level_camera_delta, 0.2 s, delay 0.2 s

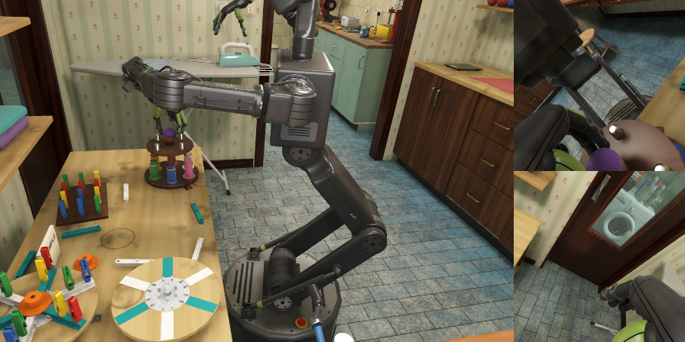R -94 230 1549, 0 100 0, -100 0 6, 96, tips 15 -12 123, 21 106 124, 4 106 125, -13 107 122, -28 104 102. L -262 489 1119, 0 100 0, -99 0 13, 38, tips 15 -18 124, 24 -71 126, 6 -71 125, -10 -41 66, -21 -39 59. Base. Camera 1437, 3 49 87, 100 -5 0

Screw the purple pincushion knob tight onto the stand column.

R500500500 L499499500500526500483t504461487i497521494m499519493r500500495l501500496 B500500500
